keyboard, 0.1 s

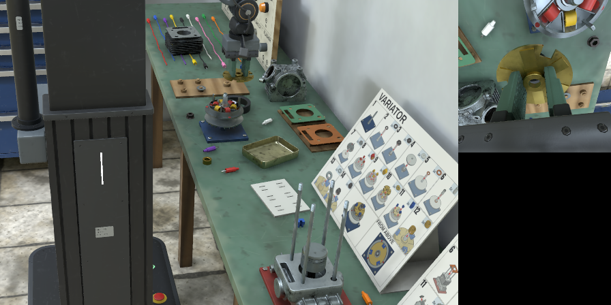R 71 787 1831, -1 100 0, -97 -1 -24, 26. Base. Camera 946, 3 50 87, 100 -6 0

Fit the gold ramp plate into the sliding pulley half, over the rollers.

> d2 s15 x26
